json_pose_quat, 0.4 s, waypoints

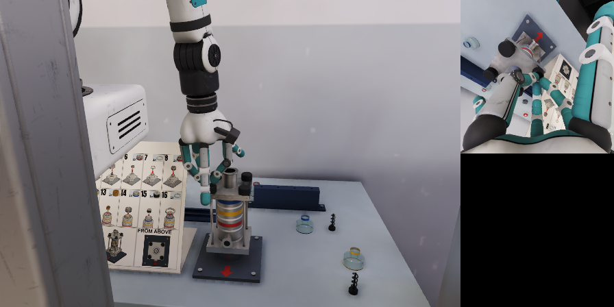R 342 -166 225, 5 -6 -100, 21 98 -4, 5, tips 0 -8 146, 109 -35 133, 7 8 146, -7 9 146, -111 -36 131. Base. Camera -326 -287 520, 94 11 -34, 11 -99 -1
{"arm": {"position": [0.342, -0.166, 0.225], "rotation": [0.030, 0.106, 0.994, -0.025], "gripper": 0.005, "thumb": [0.000, -0.008, 0.146], "index": [0.109, -0.035, 0.133], "middle": [0.007, 0.008, 0.146], "ring": [-0.007, 0.009, 0.146], "little": [-0.111, -0.036, 0.131]}, "base": [0.000, 0.000, 0.000]}

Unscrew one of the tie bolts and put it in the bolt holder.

{"arm": {"position": [0.343, -0.166, 0.224], "rotation": [0.038, 0.506, 0.862, -0.012], "gripper": 0.004, "thumb": [0.000, -0.010, 0.146], "index": [0.113, -0.036, 0.129], "middle": [0.007, 0.008, 0.147], "ring": [-0.006, 0.008, 0.145]}}
